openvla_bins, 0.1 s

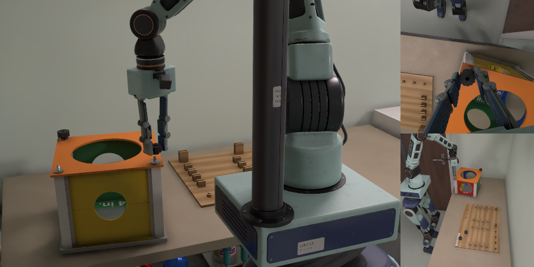R -105 23 1247, 3 94 34, -75 24 -62, 31. Base. Camera 696, -2 -94 -33

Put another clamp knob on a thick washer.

128 129 129 128 128 128 0 128 128 128
